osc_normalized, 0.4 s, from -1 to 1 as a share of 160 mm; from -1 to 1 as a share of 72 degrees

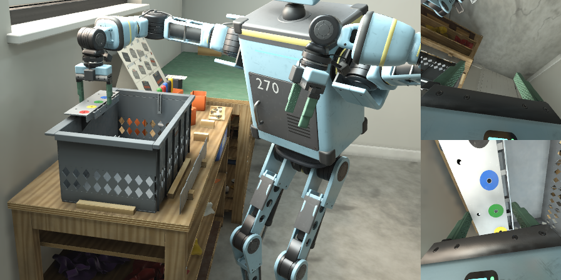R 490 -485 261, -2 1 -100, -61 79 2, 88. L 368 250 382, 16 -13 -98, 62 78 0, 110. Base. Camera 1254 840 703, -66 -66 -36, -72 69 5

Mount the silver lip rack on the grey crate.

[0.024, 0.005, 0.001, 0.000, 0.000, 0.000, -0.36, 0.000, 0.000, 0.000, 0.000, 0.000, 0.000, -1.00, 0.000, 0.000, 0.000]
